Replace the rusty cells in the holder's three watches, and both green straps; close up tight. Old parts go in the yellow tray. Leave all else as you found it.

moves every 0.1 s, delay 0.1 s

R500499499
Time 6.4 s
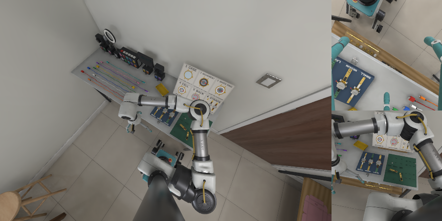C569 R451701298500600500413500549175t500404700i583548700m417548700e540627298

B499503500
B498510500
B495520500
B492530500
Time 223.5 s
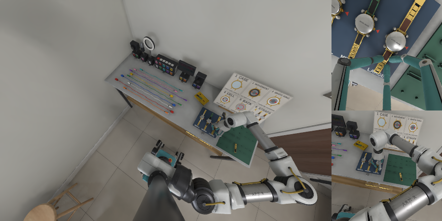C568 R601727294499600498584500446021t500482700i514508699m486508699e633637214

Ri503501500
hold
Ri499500500
R499498500
R499496499
R499494499
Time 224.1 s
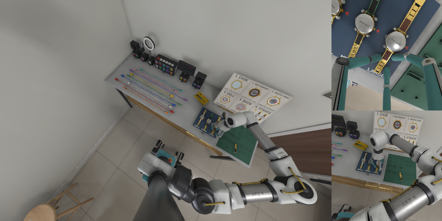C568 R601727294499600498584500446025t500481700i516510699m484510699e633637214

R499493499
hold
hold
hold
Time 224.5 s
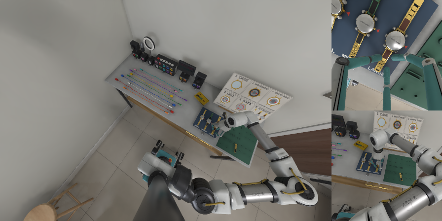C568 R601725294499600498584500446025t500481700i516509699m484510699e633637213

hold
R499499507501499499500t500506500i496498500m504497500
R499499512502499499500
R499499512t500506500i496497500m504497500
Rt500506500i496497500m504498500
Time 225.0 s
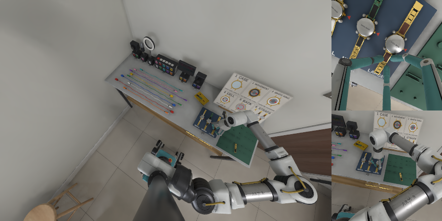C568 R601725296500600500584500446015t500487700i512507699m487507699e633637215

R499501502t500506500i496498500m504498500
R498504500t500506500i496498500m505498500
R498508500t500506500i496498500m504498500e500501501
R499512499i496498500m504498500
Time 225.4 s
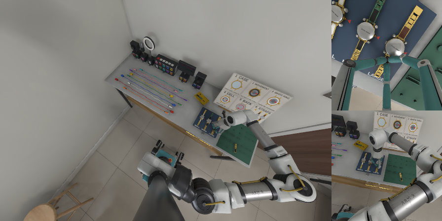C568 R601727298500600500584500446001t500495700i506505699m493505700e633637216

R499517499500500499500i497497501m504497500
R500523499i497496500
R500524499i497496500
R501522499
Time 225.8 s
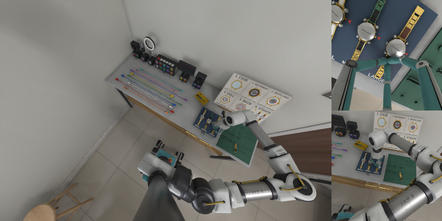C568 R603727299501600501584500446001t500497699i505506699m493506699e635637218

R501515499
R501507499
R500504498t500504498i496495498m504496498
R499503497t500512495i486490493m514491493
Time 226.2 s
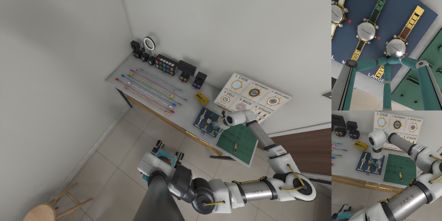C568 R602727298500600500584500446000t500496700i505505700m493505699e634637217

R497502495t500520491i477485488m523486488
R496501492t500521491i475484487m524485488
R495501491
R495500492
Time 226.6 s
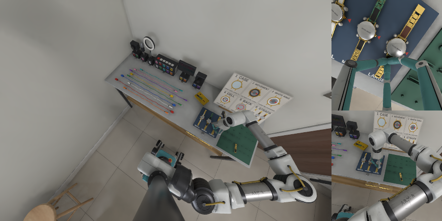C568 R601727296500600500584500446000t500497698i504504698m496504698e634637215

R496496495
R497490497i477485488m522486489
R498482498t500513495i484489492m516490493
R498477499t500499499i498497498m503498498
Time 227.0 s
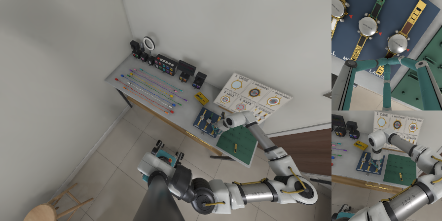C568 R600725295500600500584500446000t500497698i504504698m495504698e633636214

R498481500t500489501i508502501m493503501
Rt500489501i508503501m493504501
hold
hold
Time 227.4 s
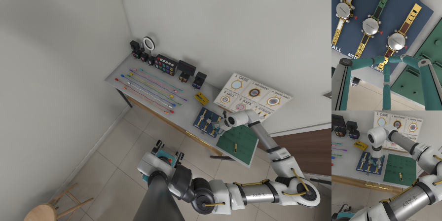C568 R600720295500600500584500446014t500486700i511506699m489507699e633635213

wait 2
R498499506t500497500i504502500m496502500
R498499513e498495512
R497499524e496494523
R497499533t500499500
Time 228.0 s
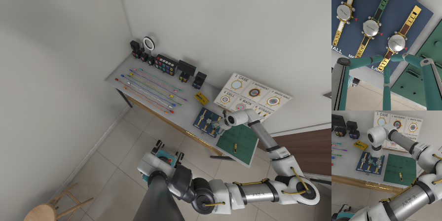C568 R600720299500600500584500446023t500483700i515509699m485509699e632633217

R496498541
R495499546
R495500545
R495501541
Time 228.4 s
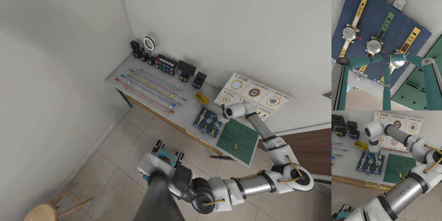C568 R599721313500600499584500446023t500482700i516509699m484509699e630633231

R496503531
R498504522
R498504512
hold
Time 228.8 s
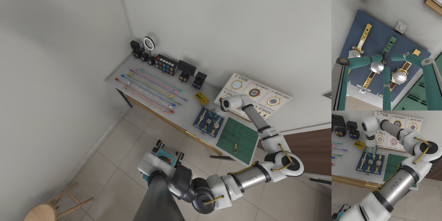C568 R598722321500600499584500446023t500482700i516509699m484509699e627634239

hold
hold
hold
R499503499
R500507499
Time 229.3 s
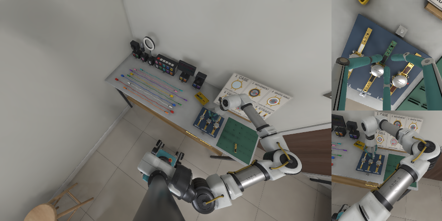C568 R598723322500600500584500446023t500482700i516509699m484509699e627634239

R500511499
R499512500
R499511500
R498509500
